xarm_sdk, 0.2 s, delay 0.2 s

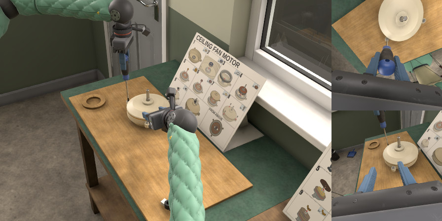R 735 -25 163, 2 91 -41, 100 -3 0, 52. L 750 224 224, 0 0 -100, -65 -76 0, 32. Base. Camera 259 -941 936, 40 70 -60, 87 -50 0
right.set_servo_cartesian([735.4, -25.5, 163.0, 179.5, -66.0, 88.9])
right.set_gripper_position(400)
left.set_servo_cartesian([750.0, 224.5, 223.8, -179.9, 0.3, -40.7])
left.set_gripper_position(247)
base.move(0.0, 0.0, 0.0)

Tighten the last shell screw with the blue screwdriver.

right.set_servo_cartesian([735.5, -25.5, 163.0, 179.6, -66.0, 88.9])
left.set_servo_cartesian([752.9, 226.2, 221.2, -180.0, 0.2, -91.4])
left.set_gripper_position(177)
